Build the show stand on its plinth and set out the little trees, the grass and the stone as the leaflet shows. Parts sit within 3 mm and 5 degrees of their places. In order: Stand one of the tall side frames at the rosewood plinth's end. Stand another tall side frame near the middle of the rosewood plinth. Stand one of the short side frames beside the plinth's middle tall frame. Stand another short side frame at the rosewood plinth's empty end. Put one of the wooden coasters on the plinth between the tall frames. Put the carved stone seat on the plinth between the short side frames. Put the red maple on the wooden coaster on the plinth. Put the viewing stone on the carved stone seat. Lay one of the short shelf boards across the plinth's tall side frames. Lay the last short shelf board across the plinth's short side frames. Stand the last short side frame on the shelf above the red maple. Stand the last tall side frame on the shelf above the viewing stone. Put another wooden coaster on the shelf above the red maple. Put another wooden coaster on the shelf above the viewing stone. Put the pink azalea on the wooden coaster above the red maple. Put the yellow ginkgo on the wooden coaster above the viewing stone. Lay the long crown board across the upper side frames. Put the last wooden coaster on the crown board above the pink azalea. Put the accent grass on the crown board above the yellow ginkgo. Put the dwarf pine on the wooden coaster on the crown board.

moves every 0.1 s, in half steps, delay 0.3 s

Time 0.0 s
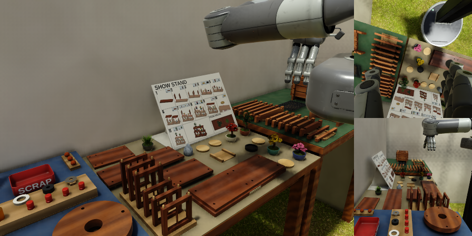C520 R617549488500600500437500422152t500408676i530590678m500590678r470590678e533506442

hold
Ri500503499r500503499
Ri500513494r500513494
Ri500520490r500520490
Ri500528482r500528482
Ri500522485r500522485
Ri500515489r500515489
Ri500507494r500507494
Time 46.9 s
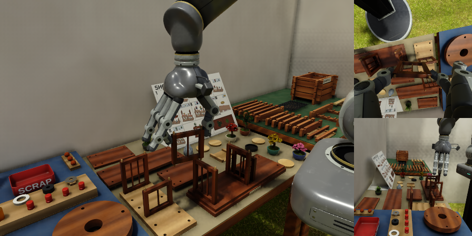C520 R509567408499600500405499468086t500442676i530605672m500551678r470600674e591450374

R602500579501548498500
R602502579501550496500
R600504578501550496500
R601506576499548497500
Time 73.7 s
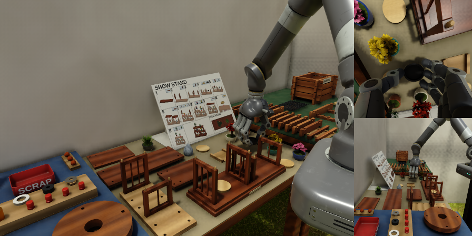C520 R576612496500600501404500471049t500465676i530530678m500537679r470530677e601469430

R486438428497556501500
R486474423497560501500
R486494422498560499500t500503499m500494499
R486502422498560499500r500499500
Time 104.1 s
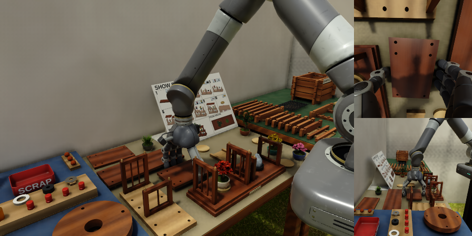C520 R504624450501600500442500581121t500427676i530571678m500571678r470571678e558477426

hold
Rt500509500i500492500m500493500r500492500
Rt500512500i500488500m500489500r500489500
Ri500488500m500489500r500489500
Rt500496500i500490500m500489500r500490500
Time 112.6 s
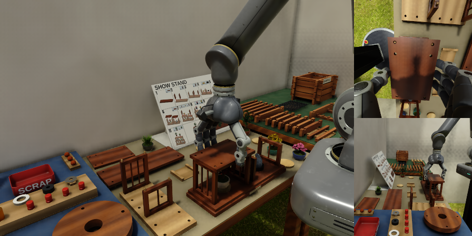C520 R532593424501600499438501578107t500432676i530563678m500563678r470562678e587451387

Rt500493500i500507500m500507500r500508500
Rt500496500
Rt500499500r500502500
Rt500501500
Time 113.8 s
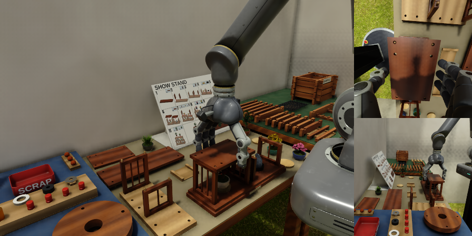C520 R532593424501600499438501578121t500426676i530570678m500570678r470571678e587451387

R500462500
R500470500
R500484500
R500494500
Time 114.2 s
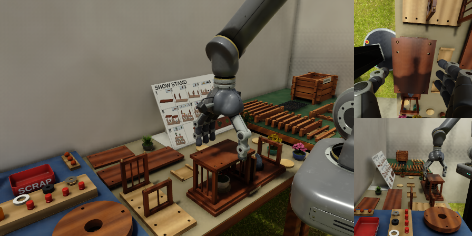C520 R532586424501600499438501578121t500426676i530571678m500571678r470571678e589450380

hold
hold
hold
B504500500
B517500500
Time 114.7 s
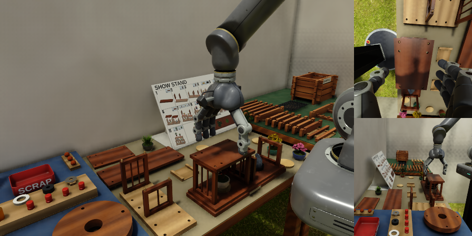C520 R532584424501600499438501578121t500426676i530571678m500571678r470571678e590450378

B532500500
B542500500
B542500500
B533500500
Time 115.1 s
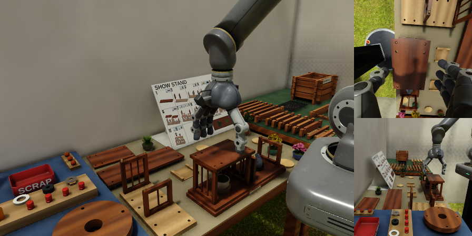C520 R527583428500600500438501579121t500426676i530571678m500571678r470571678e585450383

B518500500
hold
hold
hold
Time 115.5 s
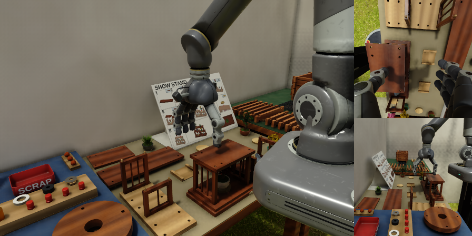C520 R515584438501600499438501578121t500426676i530571678m500571678r470571678e574450392

hold
hold
hold
Rt500499500i500502500m500502500r500501500
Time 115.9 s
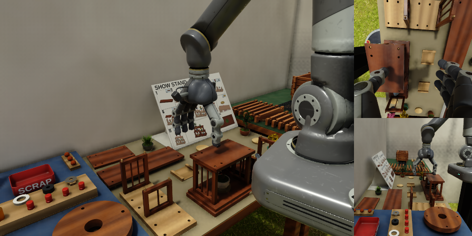C520 R515584438501600499438501579121t500426676i530571678m500571678r470571678e574450392

Rt500490498i500511498m500511498r500510498
Rt500476494i500527493m500527493r500525494
Rt500462485i500538487m500539486r500535488
Rt500465484i500532486m500533486r500537484
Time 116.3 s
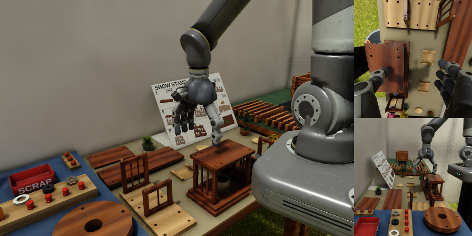C520 R515584438501600499438501579125t500425676i530573678m500573678r470573678e574450392

Ri500523488m500523488r500526487
Rt500487492i500513492m500512493
Rt500492494m500506496
hold
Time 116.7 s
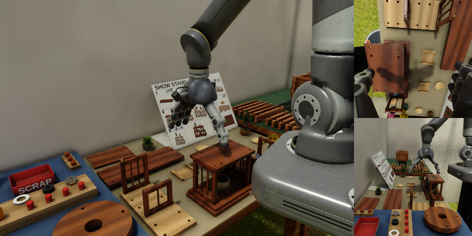C520 R515584438501600499438501579152t500389662i530611664m500612664r470614663e574450392

R495500503500498500500t500508507i500493504m500494503r500493503
R482498511500492500500t500512510i500487508m500487508r500487508
R466494520500484500500t500513510i500487508m500487508
R445492532500472500500t500506505i500490507m500489508r500490507
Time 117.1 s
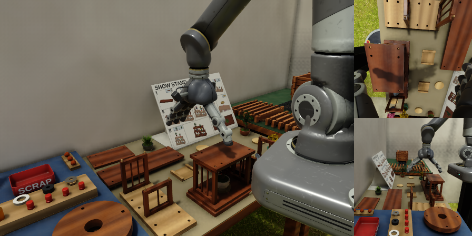C520 R515584438501600499438501578152t500382658i530617661m500617661r470617661e573450392

R424492544500462500500t500505504i500495504m500495504
R408494556501456503500t500504503i500496503m500496503r500495503
R397502561501452503500i500498501m500498501
R397518562501450503500r500499501
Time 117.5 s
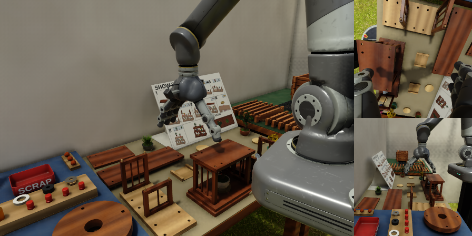C520 R503582445501600499423501564152t500393667i530604670m500604670r470604670e568452404

R397532561501450503500t500503502i500499501m500499501
R397536561501452503500t500507503i500497501m500497501r500498501
R397536561503452503500t500509504i500496502m500496502r500496502
R397536561503450505500t500499499i500500501m500500501r500499500e437576574
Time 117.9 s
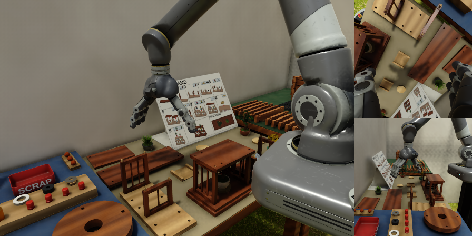C520 R481585458501600499405501531152t500396669i530602671m500602671r470602671e555462425

R397536561501450504500i500502500m500502500r500501500e437582568
R397536561501452504500m500502499e433588556
R398536559503452503500t500497499e431592542
R406534555503454503500
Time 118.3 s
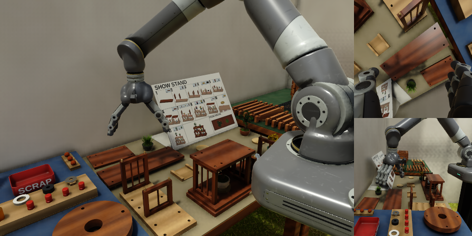C520 R458593472500600499400500493152t500400671i530601672m500601672r470600672e540479441

R413532551501458504500
R423544546501464504500
R434558539501470503500
R456562525503480503500
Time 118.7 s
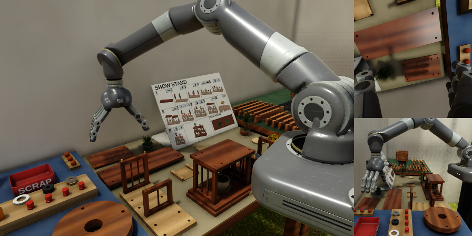C520 R437601484499600498409498459152t500397669i530601672m500601672r470601672e525501449

R479556512503490503500
R494538504
R499522502
R500512500
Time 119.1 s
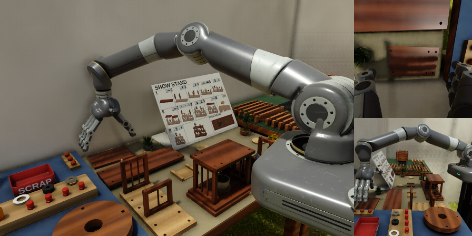C520 R427614489499600498416498445152t500397669i530601672m500601672r470601672e514519449

R500506500
hold
hold
hold
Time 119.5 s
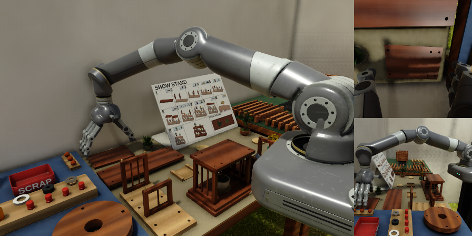C520 R427617490498600499416497445152t500397669i530601672m500601672r470601672e514520450

R501514498
R501528496
R501536498
R500534500
R500528500
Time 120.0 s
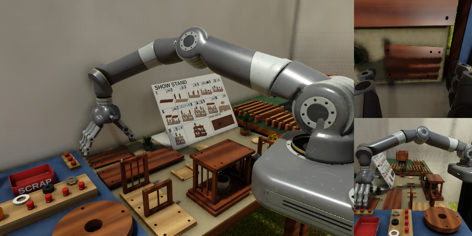C520 R427619489498600499416497445152t500397669i530601672m500601672r470601672e514522450

R500520500
R500512500
R500510500
hold
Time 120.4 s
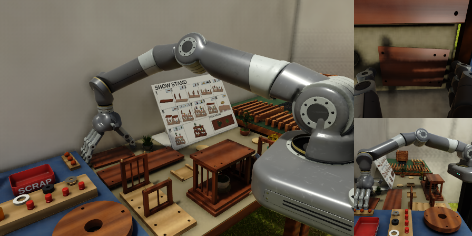C520 R427626489498600499416497445152t500397669i530601672m500601672r470601672e513525450

R500504500
hold
hold
Rt500505503i500494503m500496502r500495503
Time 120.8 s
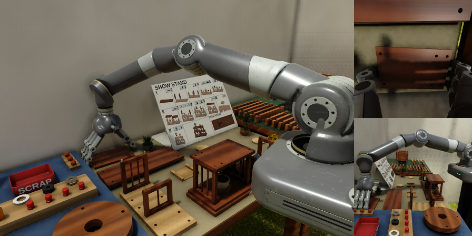C520 R427628489498600499416498445152t500396669i530601672m500601672r470601672e513526450

Rt500513506i500487506m500489506r500487506
Rt500513507
R500504500497498501500t500512506i500498501m500491505r500499501
R501506498i500504499m500498502r500504499
Rt500499499i500503499m500502499r500495502
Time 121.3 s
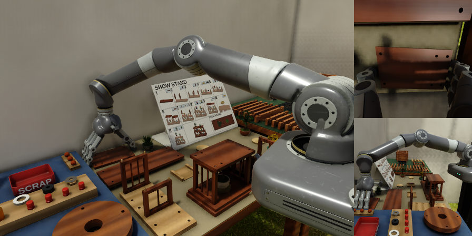C520 R427628489498600499416498445152t500399671i530595675m500596675r470595675e513526450

Rt500503502i500499501m500499501r500490504
Rt500509504i500494502m500495501r500487504
Rt500514506i500492503m500494502r500487504
Rr500489504
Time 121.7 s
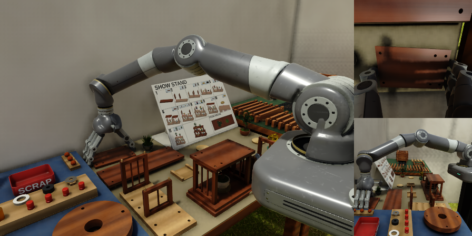C520 R427627489499600499417498445152t500401672i530597675m500594676r470594676e513526450

R500506500t500517507i500493503m500493503r500487503
Ri500494503
R500504500t500517508i500493503m500492504r500486503
R500500500497500503500t500518508m500492504
R500498500496500507500
